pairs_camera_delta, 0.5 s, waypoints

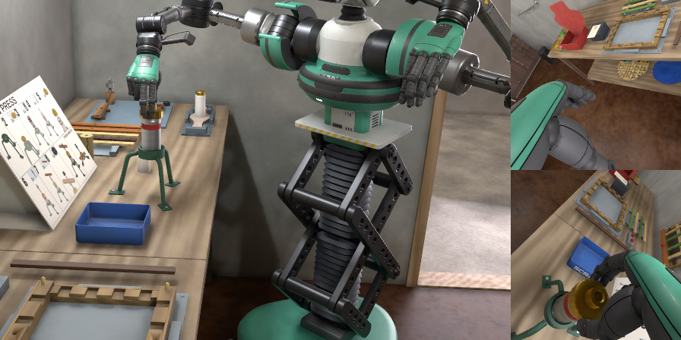R -264 -152 1613, -5 93 35, -2 35 -94, 52, tips 15 12 125, 23 80 125, 6 79 125, -10 43 56, -22 41 51. L 312 -144 1209, -6 93 35, 65 -23 73, 96, tips 15 12 123, 21 -106 124, 4 -106 125, -13 -107 122, -28 -104 102. Base. Camera 1472, 5 -93 -35

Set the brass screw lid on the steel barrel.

R: position x=+1 y=-1 z=-1 rotation rx=-3.5 ry=+51.3 rz=+19.2 grip=-15 thumb thumb_x=+2 thumb_y=+14 thumb_z=-1 index index_x=-1 index_y=-7 index_z=-1 middle middle_x=+0 middle_y=-7 middle_z=-1 ring ring_x=+0 ring_y=-1 ring_z=+0 little little_x=+1 little_y=-1 little_z=+1 | L: position x=+0 y=+0 z=+0 | base forward=+0 left=+0 turn_left=+0.0
